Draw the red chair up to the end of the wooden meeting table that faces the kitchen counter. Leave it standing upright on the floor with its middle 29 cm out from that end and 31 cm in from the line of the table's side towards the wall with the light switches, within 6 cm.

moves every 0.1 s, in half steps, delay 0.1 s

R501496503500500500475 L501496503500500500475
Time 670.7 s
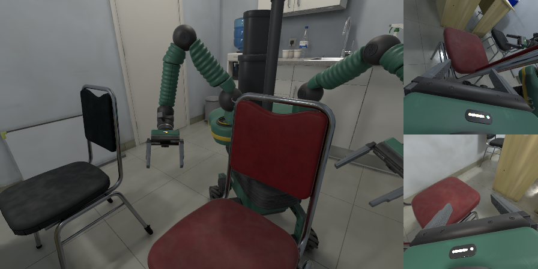C523 R463593408508552415402487483110e484484466 L600583365416555498473461588110e646500428

R509502510500496500500 L508484509496504501500
R525510521500490500500 L516462520488510498500
R542518533500482500500 L523438533480516495500
R553524543500474500500 L525418544476522496500
R558528547500472500500 L521410549473524497500
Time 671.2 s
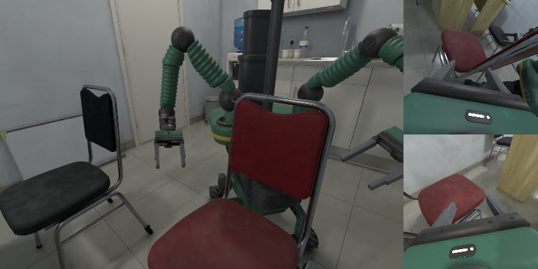C523 R470597414518552417405487471085e480486468 L604572371418557500481473594085e646492435

R558530547502472501500 L516410552473526497500
R557528545502470501500 L507412553472526495500
R555526542503470499500 L502412551472526495500
R552526539503470499500 L493414552472528495500
R551524536502472501500 L486418552473528497500
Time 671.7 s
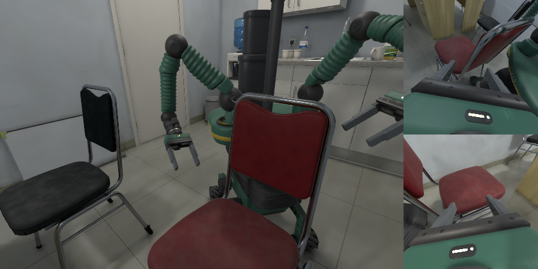C523 R485605425539553424416487448085e474492469 L605550384421561503503499600085e642479452

R550524534502472501500 L480424552473526497500
R550522534502470501500 L476428551473526497500
R547520531503470499500 L471432549472526497500
R544518527503472499500 L465438547472526497500
R542518527500472500500 L459444545474526495500
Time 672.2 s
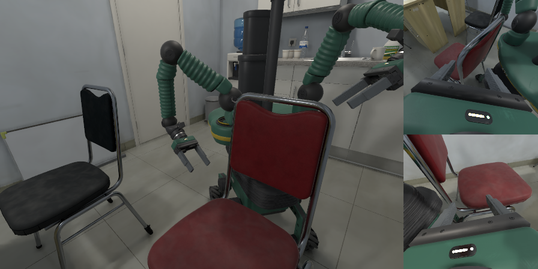C523 R497611433557554438432488428085e469498467 L598532396424565505526523594085e634471468

R540516524500470500500 L456450542474526495500
R537516521502470501500 L452458541473526497500
R536514518502472501500 L449466538472526497500
R533512515502472501500 L446474535472526497500
R529510514502472501500 L443484531472524497500
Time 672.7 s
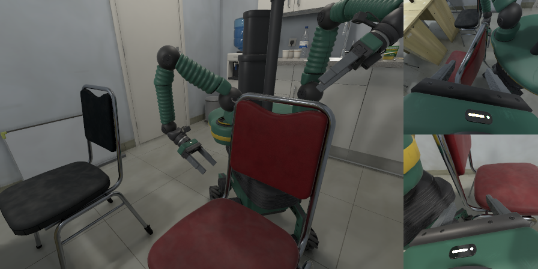C523 R506615438570554453451488414085e467501463 L586523406428569505546542579085e629469478

R524508510502474501500 L447492524476522496500
R520506509500478500500 L458496518480518497500
R513504504500486500500 L473500512488512498500
hold
hold
